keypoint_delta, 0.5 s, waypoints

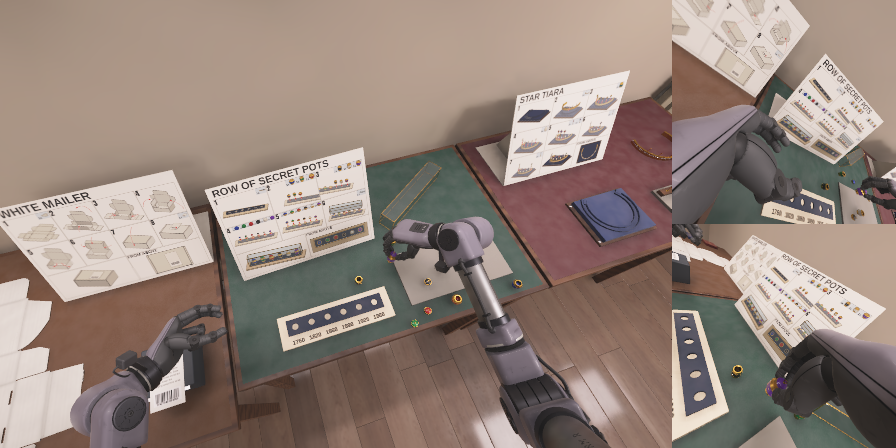R 157 754 339, -20 98 -8, -81 -12 58, 11, tips 15 34 123, 22 61 125, 5 60 124, -12 43 56, -28 40 51. L -255 677 145, 88 30 37, 47 -45 -76, 46, tips 15 -16 124, 23 -77 125, 5 -78 125, -11 -40 66, -27 -38 59. Base. Head -17 60. Camera 877, 0 87 50, 100 0 0

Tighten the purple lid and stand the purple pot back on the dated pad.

R433461552418475495436466475t503522492i499487496m500489494r500500500l500499501 L476542622493411522526450489t500500500i500500500m500500500r500500499l500500500 B500500500
